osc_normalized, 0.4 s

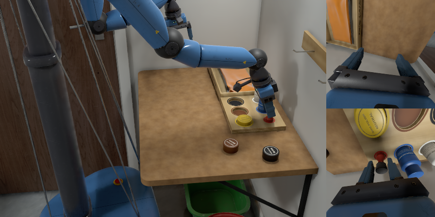R 653 -224 65, 30 -5 -95, 16 99 0, 40. L 437 235 174, 17 -3 -98, -97 15 -18, 93. Base. Camera 32 -1314 862, 17 82 -54, 97 -22 -4

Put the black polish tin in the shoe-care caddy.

[-0.004, -0.003, 0.116, -0.002, -0.002, 0.013, 0.07, 0.000, 0.000, 0.000, 0.000, 0.000, 0.000, -0.98, 0.000, 0.000, 0.000]
